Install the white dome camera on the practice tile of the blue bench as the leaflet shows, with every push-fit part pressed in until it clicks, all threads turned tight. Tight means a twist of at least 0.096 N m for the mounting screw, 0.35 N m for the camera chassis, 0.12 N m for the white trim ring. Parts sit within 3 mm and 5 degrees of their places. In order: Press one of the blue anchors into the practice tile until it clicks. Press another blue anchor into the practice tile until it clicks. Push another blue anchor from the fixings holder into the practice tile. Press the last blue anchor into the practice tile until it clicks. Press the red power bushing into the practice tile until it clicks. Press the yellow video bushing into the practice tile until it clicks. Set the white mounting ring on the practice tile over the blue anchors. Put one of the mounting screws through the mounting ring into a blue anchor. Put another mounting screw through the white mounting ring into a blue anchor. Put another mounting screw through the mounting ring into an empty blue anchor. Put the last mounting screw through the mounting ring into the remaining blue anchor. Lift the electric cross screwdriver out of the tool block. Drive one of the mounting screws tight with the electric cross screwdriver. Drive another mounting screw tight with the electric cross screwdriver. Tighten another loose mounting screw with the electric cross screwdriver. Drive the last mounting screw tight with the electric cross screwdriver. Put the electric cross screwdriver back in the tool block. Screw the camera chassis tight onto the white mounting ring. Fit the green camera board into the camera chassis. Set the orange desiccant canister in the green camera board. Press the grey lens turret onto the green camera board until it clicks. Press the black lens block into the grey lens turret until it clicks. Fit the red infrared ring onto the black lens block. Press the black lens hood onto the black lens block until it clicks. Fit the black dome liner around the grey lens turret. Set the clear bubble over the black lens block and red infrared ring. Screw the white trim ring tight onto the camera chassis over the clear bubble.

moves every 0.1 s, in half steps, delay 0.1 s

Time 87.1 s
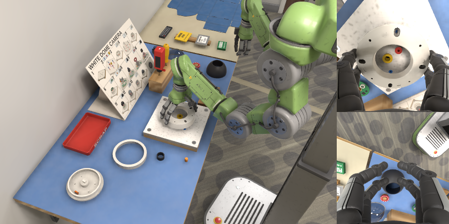C546 R596727576500600500507500400017t518483647i518517646m482516646r482484646e625691510 L514741480500600500413500450126t519573646i518427646m482427646r482573646e565689423

L501498498t499465506i501552505m501557504r501445504
Li501552505m501557504r501445504
Li501552505m501557504r501445504
Li501552504m501557503r501445503
L501500498i501552504m501557503r501445503
L501506498i501552505m501556504r501445504
L501512498500502500500i501552505m501557504r501446504
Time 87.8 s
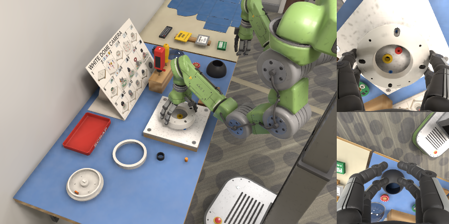C546 R596727576500600500507500400017t518483647i518517646m482516646r482484646e625691510 L514741479500600500414500450126t519573646i518427646m482427646r482573646e566690423

L501514498i501552505m501557504r501446504
L500514498i501552505m501557504r501446504
L500512498i502552505m502557504r502446504
L501508498t498464506i502552505m502557504r502446504
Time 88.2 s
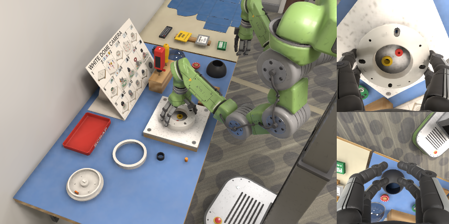C546 R596727576500600500507500400017t518483647i518517646m482516646r482484646e625691510 L514745479500600500413500451126t519573646i518427646m482427646r482573646e566691423

Li502552505m502557504r502446504
Li502552505m502557504r502446504
Li502552505m502557504r502446504
L501500498500500500500i502552505m502557504r502446504
L501502498t499482505i501526506m501529506r501473506
Lt501500500i500500501m500500501r500500501
Lt500501500i500499500m500499500r500501500
Lt500501500i500499500m500499500r500501500
L501500498t499501500i500499500m500500499
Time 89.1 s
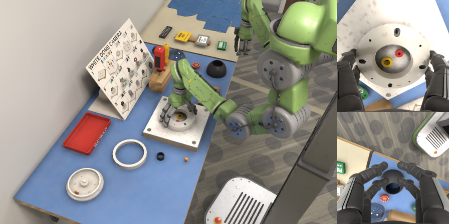C546 R596727576500600500507500400017t518483647i518517646m482516646r482484646e625691510 L514745479500600500413500451126t519577645i518423645m482423645r482577645e566691422

L501498498t500502500i500499500m500499500r500501500
L501492498t500507496i500494496m500493496r500506496
L501482498t500510494i500491494m500489493r500510494
L501474498t500507495i500493495m500493495r500508495
L500470498t500502498m500497498r500504498
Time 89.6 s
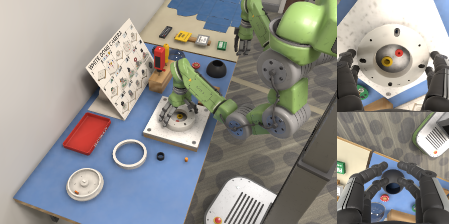C546 R596727576500600500507500400017t518483647i518517646m482516646r482484646e625691510 L514743479500600500413500451126t518584641i518417641m482416641r482583641e566690422

L500476500
Lr500499500
L501498498i500501500
hold
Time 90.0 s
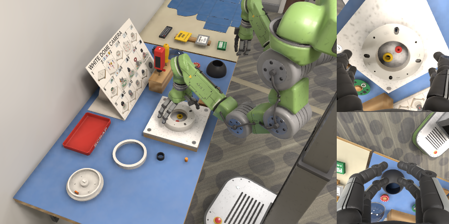C546 R596727576500600500507500400017t518483647i518517646m482516646r482484646e625691510 L514739480500600500413500451126t518585640i518415640m482415640r482584640e565689423

hold
L502492500t500494504i500504503m500507504r500495504
L503484503t500489506i500509506m500512506r500489506
L502482510t500489506i500509506m500513506r500488506
L504484516t500491504i500510505m500512504r500487504
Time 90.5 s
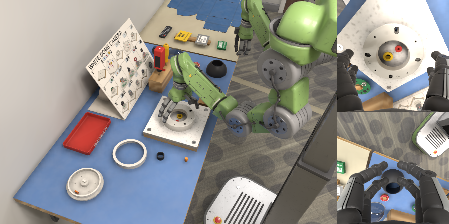C546 R596727576500600500507500400017t518483647i518517646m482516646r482484646e625691510 L515737480500600500413500451126t518578644i518420643m482422644r482578644e565688424

L505488521500498500500t500494501i500511502m500509501r500490501
L504490528t500495500i500511501m500512500r500488500
L506490534500498500500t500496500i500512500m500511500r500488500
L506492536500496500500t500495500i500512500m500512500r500488500
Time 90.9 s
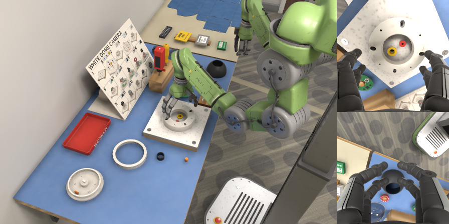C546 R596727576500600500507500400017t518483647i518517646m482516646r482484646e625691510 L515735486500600499414500450119t518569647i518434647m482437647r482564646e563686428

L509494539t500490500i500512500m500512500r500487500
L510496541502496500500t500490500i500512500m500512500r500488500
L512496544502496500500t500491500i500512500m500512500r500488500
L514496544502496500500t500492500i500512500m500512500r500487500
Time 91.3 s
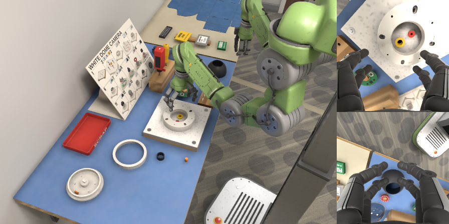C546 R596727576500600500507500400017t518483647i518517646m482516646r482484646e625691510 L517734495500600499415500447091t518557647i518450647m482452647r482547646e561684433

L520498543500496500500t500492500i500512500m500512500r500488500
L524498540500496500500t500491500i500512500m500512500r500488500
L527498537502496500500t500490500i500512500m500512500r500488500
L529496534502496501500t500489500i500512500m500512500r500488500
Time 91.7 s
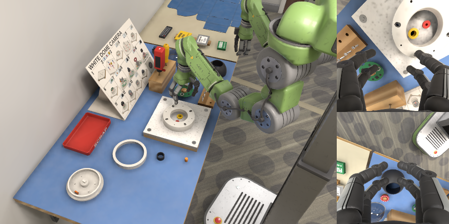C546 R596727576500600500507500400017t518483647i518517646m482516646r482484646e625691510 L521734504500600499417500445070t518548647i518462647m482464647r482535646e560682439

L534496531t500490500i500512500m500512500r500488500
L538496530502496500500t500489500i500512500m500512500r500488500
L541498525t500488500i500512500m500505500r500495500
L540496523500496500500t500488500i500505500m500505500r500495500
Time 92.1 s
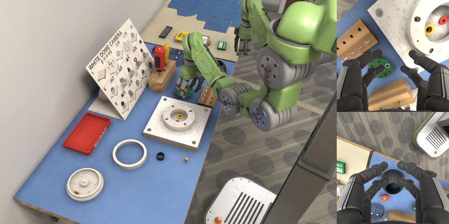C546 R596727576500600500507500400017t518483647i518517646m482516646r482484646e625691510 L528734510500600500418500443044t518535647i518476647m482478647r482522647e562681442

L540498522500496500500t500487500i500505500m500504500r500497500
L539502520500496500500t500494500i500502500m500502500r500499500
L535508517502496500500t500492498i500514496m500514496r500487496
L530512514t500497500i500501500m500501500r500499500
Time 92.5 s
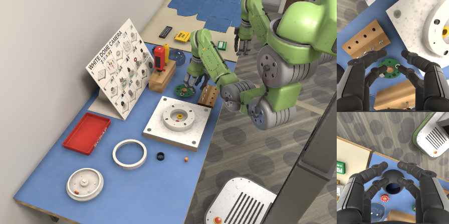C546 R596727576500600500507500400017t518483647i518517646m482516646r482484646e625691510 L536734515500600499420499440025t518522647i518481647m482481647r482519647e564681444

L525518511t500495498i500506498m500506498r500495498
L520520508t500488496i500513495m500513495r500487495
L513520503t500499500i500496501m500496501r500504501
L507520503t500502502
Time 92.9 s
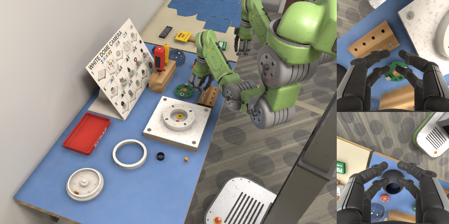C546 R596727576500600500507500400017t518483647i518517646m482516646r482484646e625691510 L541738518500600500420500440005t518513644i518492643m482492643r482508643e565682445

L502518500
L501516498
hold
hold
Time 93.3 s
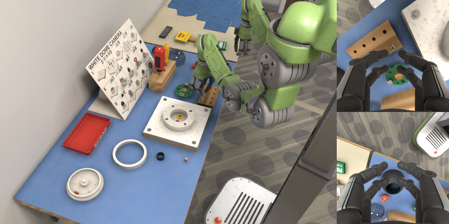C546 R596727576500600500507500400017t518483647i518517646m482516646r482484646e625691510 L542742519500600500420500440019t518518647i518483646m482483646r482517646e565683445

hold
hold
hold
L499500496
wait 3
L501510496
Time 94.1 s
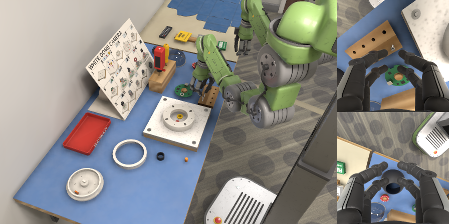C546 R596727576500600500507500400017t518483647i518517646m482516646r482484646e625691510 L541742518500600500420500440020t518518647i518482646m482482646r482518646e565683445

L501522496
L501530496
L501530498
L501526498
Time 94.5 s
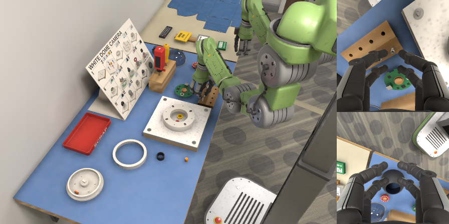C546 R596727576500600500507500400017t518483647i518517646m482516646r482484646e625691510 L542748518500600500420500440020t518518647i518482646m482482646r482518646e566684445

L501520498
L501510498
hold
hold
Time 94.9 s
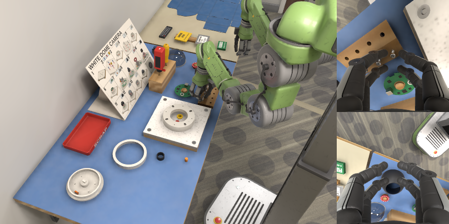C546 R596727576500600500507500400017t518483647i518517646m482516646r482484646e625691510 L542750518500600500420500440020t518518647i518482646m482482646r482518646e566685444

hold
Lt500494500i500505500m500505500r500496500
hold
Lr500496500
Lt500494500i500505500m500505500r500496500
Lt500495500i500505500m500505500r500496500
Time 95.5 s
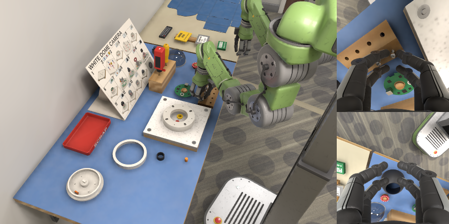C546 R596727576500600500507500400017t518483647i518517646m482516646r482484646e625691510 L542750518500600500420500440009t518512647i518487646m482487646r482514646e566685444

Lt500494500i500505500m500505500r500496500
Lt500495500i500505500m500505500r500496500
Lt500499500i500501500m500505500r500496500
Lm500504500r500496500
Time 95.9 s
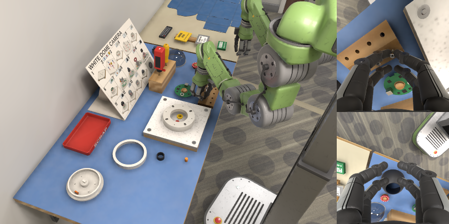C546 R596727576500600500507500400017t518483647i518517646m482516646r482484646e625691510 L542750518500600500420500440001t518507648i518490647m482492647r482510646e566685444

Li500500499r500495500
Lt500496498i500505498m500503498r500498499
Lt500495498
L500488498r500498498
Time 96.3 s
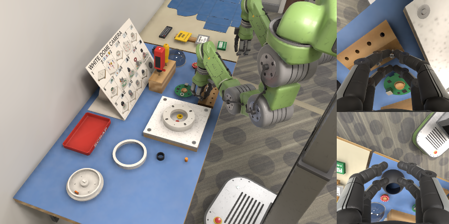C546 R596727576500600500507500400017t518483647i518517646m482516646r482484646e625691510 L542750518500600500420500440001t518507647i518490647m482494647r482508647e566685444

L500468498
L490450492500498500500t500497499
L474440484500496500500
L460446477500488500500
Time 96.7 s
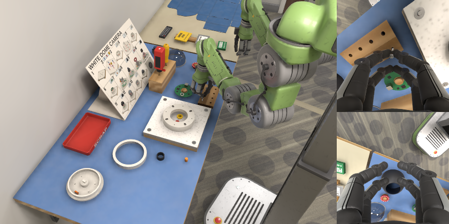C546 R596727576500600500507500400017t518483647i518517646m482516646r482484646e625691510 L540743517500600500421500439000t518506647i518490647m482494646r482508646e565683444

L453460474500476500500
L446474471498466499500
L437478467498462499500
L432478463500460500500
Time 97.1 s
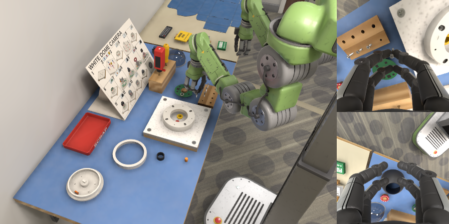C546 R596727576500600500507500400017t518483647i518517646m482516646r482484646e625691510 L530736512501600500433500426000t518506647i518490647m482494646r482508646e561680442

L430480455500460502500
L432482448500462500500
L437480443498462500500
L445480439498462500500
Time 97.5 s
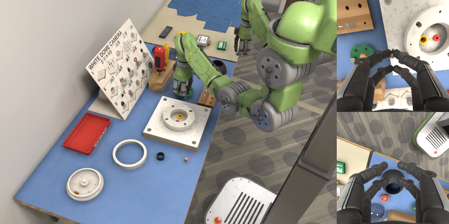C546 R596727576500600500507500400017t518483647i518517646m482516646r482484646e625691510 L515732503501600501456501410000t518506647i518490647m482494646r482508646e557678438

L450480434498460500500
L453480431500462502500
L458482428500462502500
L467486430498462500500
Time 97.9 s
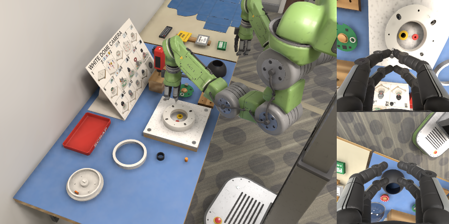C546 R596727576500600500507500400017t518483647i518517646m482516646r482484646e625691510 L505728490500600501483501401000t518506647i518490647m482494646r482508646e556677432

L473490438498462500500
L477498446498466500500
L478508448500476500500
L482516457500486500500
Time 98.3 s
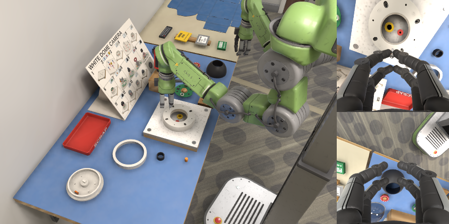C546 R596727576500600500507500400017t518483647i518517646m482516646r482484646e625691510 L499727477500600500509500400000t518506647i518490647m482494646r482508646e557677427

L490524474
L495524487
L498516492
L499508496
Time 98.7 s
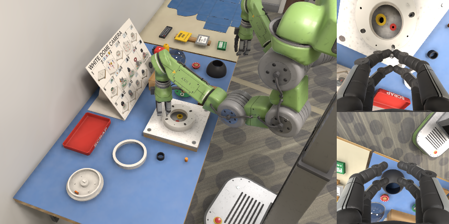C546 R596727576500600500507500400017t518483647i518517646m482516646r482484646e625691510 L497731473500600500512500401000t518506647i518490647m482494646r482508646e557679425

L501504498
L501502498
hold
hold
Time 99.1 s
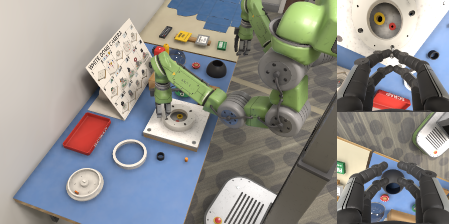C546 R596727576500600500507500400017t518483647i518517646m482516646r482484646e625691510 L497732472500600500512500401000t518506647i518490647m482494646r482508646e557679425

L503504497505500503500
L505510495510500506500
L505512495
L501508498505500503500
